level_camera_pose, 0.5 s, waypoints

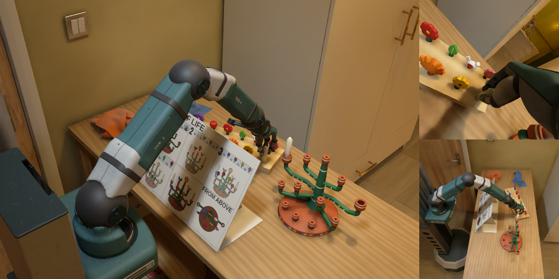R 201 941 1193, 0 100 0, 66 0 75, 8, tips 16 33 124, 21 55 125, 3 58 126. Base. Camera 1015, 1 60 80, 100 -1 0
R550735548500600500566500575008t500500500i500500500m500500500 B500500500

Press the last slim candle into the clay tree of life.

R555693542500600500570500571000t501514495i499491496m501493497
